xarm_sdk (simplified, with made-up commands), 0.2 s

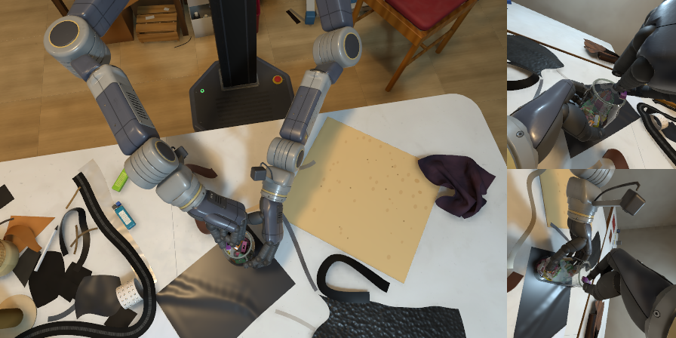R 748 -112 897, 61 -6 -79, 9 100 0, 1, tips 16 33 125, 16 53 126, 6 45 64, -10 43 56, -22 42 51. L 750 -94 812, 29 -79 -54, -94 -35 0, 68, tips 15 -4 124, 20 -87 125, 4 -87 125, -12 -84 122, -27 -83 109. Camera 854 -71 1586, -35 5 -94, 16 99 -1
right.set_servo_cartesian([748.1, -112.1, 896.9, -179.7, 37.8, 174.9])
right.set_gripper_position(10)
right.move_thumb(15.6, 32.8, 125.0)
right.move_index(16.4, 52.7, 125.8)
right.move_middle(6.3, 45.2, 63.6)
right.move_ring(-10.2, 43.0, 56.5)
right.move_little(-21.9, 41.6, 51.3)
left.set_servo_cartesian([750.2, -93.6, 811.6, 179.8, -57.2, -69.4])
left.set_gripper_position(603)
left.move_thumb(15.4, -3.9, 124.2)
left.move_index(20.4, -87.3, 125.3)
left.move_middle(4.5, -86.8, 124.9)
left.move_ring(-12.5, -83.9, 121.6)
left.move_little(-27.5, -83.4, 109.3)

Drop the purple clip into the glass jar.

right.set_servo_cartesian([747.9, -112.7, 897.4, -179.7, 37.9, 174.7])
right.set_gripper_position(0)
right.move_thumb(16.4, 41.1, 122.9)
right.move_index(16.4, 49.6, 124.8)
right.move_middle(6.3, 44.2, 66.0)
right.move_ring(-10.1, 41.4, 59.1)
right.move_little(-21.1, 40.6, 53.3)
left.set_servo_cartesian([750.0, -93.6, 812.0, 179.8, -57.2, -69.4])
left.set_gripper_position(474)
left.move_thumb(15.9, -14.9, 124.2)
left.move_index(20.1, -81.3, 125.3)
left.move_middle(4.0, -83.4, 124.4)
left.move_ring(-12.3, -82.3, 121.5)
